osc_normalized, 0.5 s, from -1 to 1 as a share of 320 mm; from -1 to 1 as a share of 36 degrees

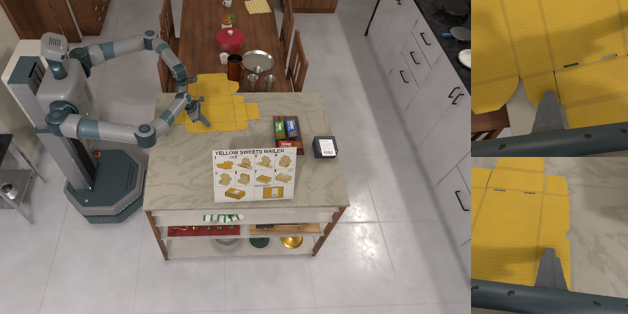R 796 -16 19, 51 0 -86, 0 -100 -1, 0. L 666 179 16, 11 0 -99, -1 -100 0, 0. Base. Camera 859 -1394 1637, 5 57 -82, 100 -4 3

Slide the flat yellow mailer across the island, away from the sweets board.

[-0.111, 0.116, 0.056, 0.008, -0.085, 0.071, 1.00, -0.193, 0.099, 0.135, 0.006, -0.006, 0.001, 1.00, 0.000, 0.000, 0.000]
